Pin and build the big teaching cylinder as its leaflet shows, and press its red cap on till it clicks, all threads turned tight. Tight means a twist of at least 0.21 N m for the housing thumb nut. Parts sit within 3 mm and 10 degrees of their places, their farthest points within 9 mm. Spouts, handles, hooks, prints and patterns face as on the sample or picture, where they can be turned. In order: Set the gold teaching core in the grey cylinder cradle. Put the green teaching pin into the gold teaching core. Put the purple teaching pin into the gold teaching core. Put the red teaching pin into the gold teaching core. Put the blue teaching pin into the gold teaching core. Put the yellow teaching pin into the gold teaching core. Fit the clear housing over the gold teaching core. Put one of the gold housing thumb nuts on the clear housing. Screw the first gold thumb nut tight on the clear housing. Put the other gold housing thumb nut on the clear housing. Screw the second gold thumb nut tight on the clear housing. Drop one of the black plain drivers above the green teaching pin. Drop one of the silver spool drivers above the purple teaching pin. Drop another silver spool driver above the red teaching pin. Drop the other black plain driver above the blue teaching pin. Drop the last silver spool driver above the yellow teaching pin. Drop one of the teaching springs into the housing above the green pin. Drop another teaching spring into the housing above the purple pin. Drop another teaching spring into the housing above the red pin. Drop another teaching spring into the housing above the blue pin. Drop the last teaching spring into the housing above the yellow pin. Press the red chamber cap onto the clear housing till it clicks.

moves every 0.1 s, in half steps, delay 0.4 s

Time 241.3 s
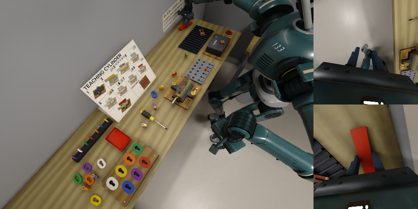C562 R554706558497600503439496579035e610626512 L553655285500600500456500590037e616619251

R502466500
R506436496
R510412494
R514396492
R514392486e542464511
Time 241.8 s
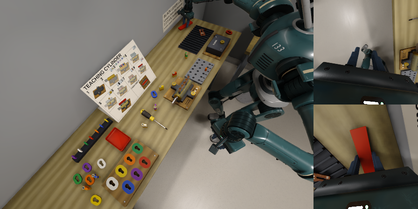C562 R554704558497600503439496579034e611626512 L552655285500600500456500590037e616619251

R509398464e546468509
R505414440500498498500
R496448414500494498500
R488476396
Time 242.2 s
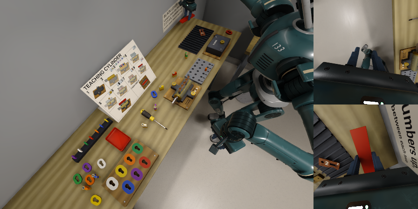C562 R556686557497600503439496579034e619619515 L553655285500600500456500590037e616619251

R484496388498494498500
R482500386498494500500
R482500384498494500500
R484500384498494500500
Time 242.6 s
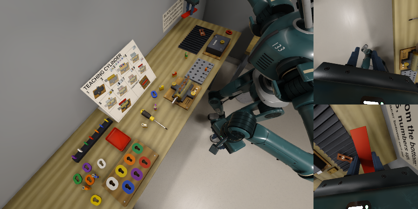C562 R556671543497600503437496578034e628615517 L553655285500600500456500590037e616618251

R484500384498494498500e476486494
R482500386498494498500e466478491
R482500386498494500500
R484500388498494500500
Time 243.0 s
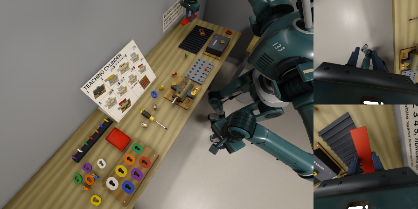C562 R552671519497600503434496575034e629615517 L553655285500600500456500590037e616619251

R484498388498494498500
R482498386498494498500
R482500386498494500500e437472469
R484500386498494500500
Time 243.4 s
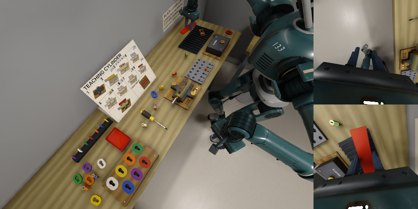C562 R548671495498600502431497572034e622611516 L553655285500600500456500590037e617618251

R484498388498494500500
R484498388498496500500
R484500386498494500500
R484498388498494500500
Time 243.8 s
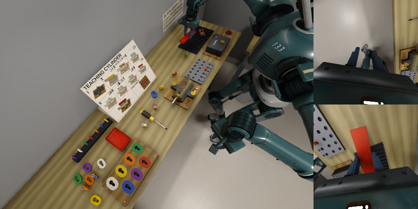C562 R544670471498600501428498569034e610607511 L552655285500600500456500590037e617618251

R482498386498494500500e431482431
R482498386498494500500e435482425
R484498386500494500500
R484500388500494500500
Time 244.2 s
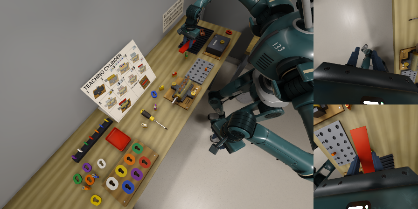C562 R540670448499600501425499566034e595603501 L552655285500600500456500590037e616619251

R484500388498494500500
R484500386
R484498388498496500500
R482498388498494500500
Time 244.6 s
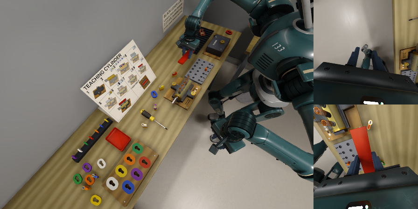C562 R536670424499600501422499563034e581600486 L552655285500600500456500590037e616619251

R482498392498494500500e472502401
R486502402500494500500
R491512432500496500500
R495522464
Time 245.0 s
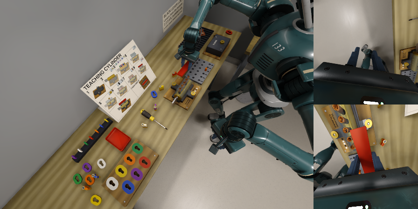C562 R532670400499600500420500560034e570601467 L552655285500600500456500590037e616619251

R496518490
R500508498
hold
hold
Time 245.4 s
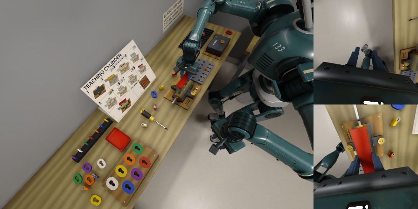C562 R530671383500600500418500558034e566602448 L553655284500600500456500590037e617618251

hold
R498502500
R498506500
R500510500
R500510500500498500500
R500510500
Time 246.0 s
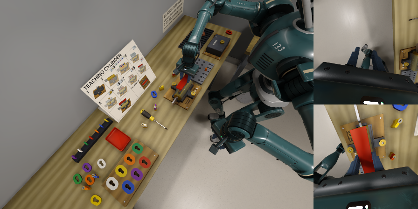C562 R529673382500600499418500558034e565604447 L552655285500600500456500590037e617618251

R500510500
R500510502
R500510500
R500510500
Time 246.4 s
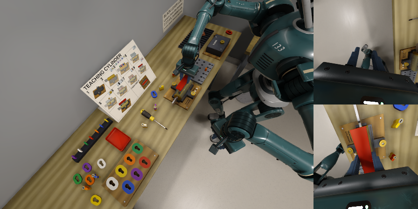C562 R529675382500600499418500557034e565605447 L552655285500600500456500590037e617618251

R500510500
R500510500
R500508500502500500500
hold
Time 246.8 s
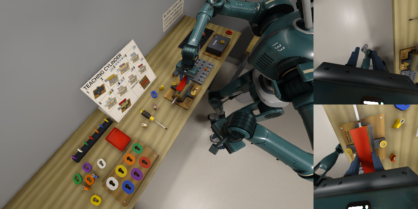C562 R529677382500600499418500557034e565606446 L553655285500600500456500590037e617618251

hold
hold
R500508500
R500512500
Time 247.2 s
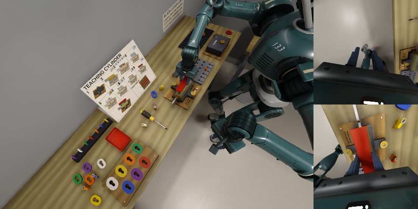C562 R529678382499600500418499557034e565606446 L553655285500600500456500590037e617618251

R500514500
R500516502
R500520502
R500524502
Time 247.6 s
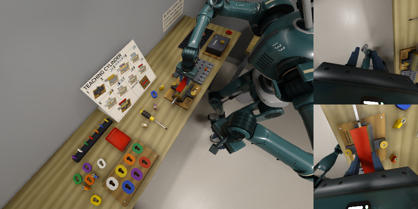C562 R529679382499600500418499557034e565606446 L553655285500600500456500590037e617618251

hold
hold
R500518502
R500514502
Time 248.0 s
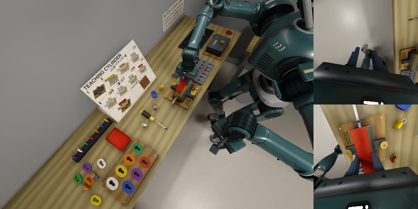C562 R529679382499600500418499557034e564607446 L553655285500600500456500590037e617618251

R500508502
R500504502
R500498502
R500494502
hold
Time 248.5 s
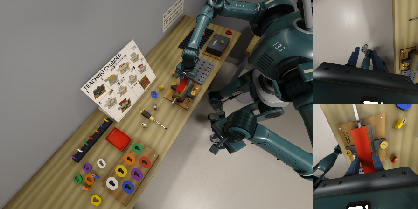C562 R529679382499600500418499557034e564607446 L553655285500600500456500590037e617618251

hold
R500500500500500500500
hold
hold
hold
R500500500500500500514
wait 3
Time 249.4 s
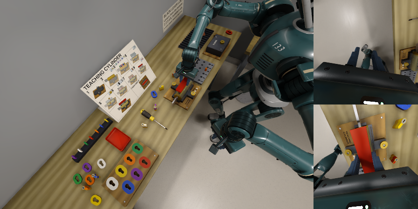C562 R529679382499600500418499557034e564607446 L552655285500600500456500590037e616618251

R500492500
R500474502498500498500
R502450506
R508424516
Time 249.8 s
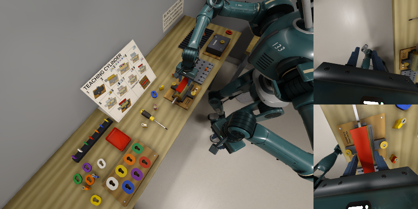C562 R529679382499600500418499557048e564607446 L552655285500600500456500590037e617618251

R521412530
R531416547
R537432553
R531454545
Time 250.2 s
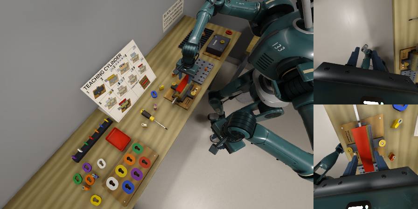C562 R529672383499600499418500557048e565604447 L552655285500600500456500590037e617618251

R521474528502500498500
R508490512
R502498504
hold
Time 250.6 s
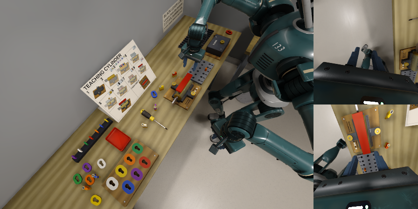C562 R536656392499600499418500557048e569595458 L553655285500600500456500590037e617618251

hold
hold
hold
hold
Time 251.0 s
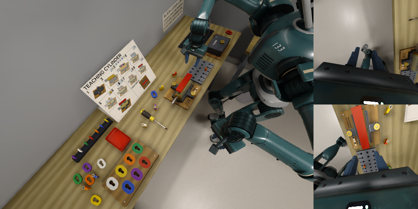C562 R538653394500600500418500557048e571593461 L553655285500600500456500590037e617618251

hold
hold
hold
hold
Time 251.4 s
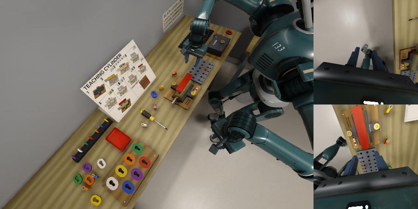C562 R538653394500600500418500557048e571593461 L553655285500600500456500590037e617618251

hold
hold
hold
hold
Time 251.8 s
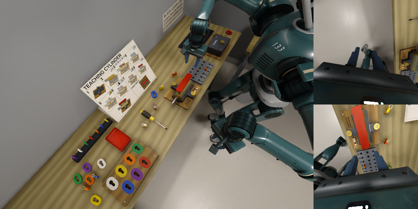C562 R538654394500600500418500557048e571593461 L553655285500600500456500590037e617618251

done
